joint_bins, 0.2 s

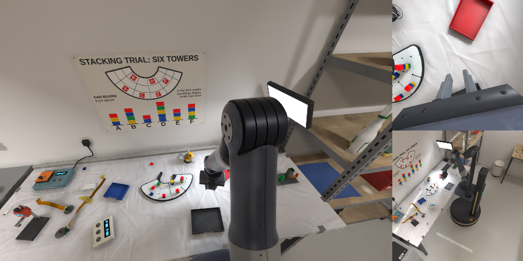R joints -3 34 113 -5 25 21, 430 13 77, 15 -3 -99, -24 -97 -1, 28. Torso joints 470. Base. Head -8 38. Camera 26 142 758, 78 -11 -62, -14 -99 0

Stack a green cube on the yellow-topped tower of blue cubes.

157 126 134 140 127 78 64 128 128 128 128 128 128
